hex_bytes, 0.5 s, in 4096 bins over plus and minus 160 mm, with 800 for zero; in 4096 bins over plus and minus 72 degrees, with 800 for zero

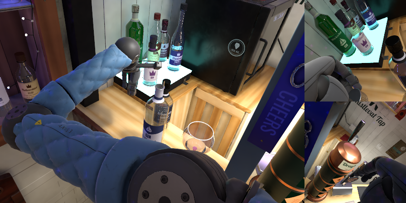R 385 159 204, 0 100 0, 67 0 75, 96, tips 17 -13 122, 29 106 124, 6 107 125, -18 107 121. L -30 453 651, 1 100 1, 3 1 -100, 23, tips 16 -27 123, 25 -64 125, 6 -68 125, -14 -59 121. Camera 1765, 6 62 79, 100 -9 0

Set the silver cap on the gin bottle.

7FF8008008008008000008008008008008008008008008008008008009349003258098045B7EB68107FE7F48008008008008117FA800800800
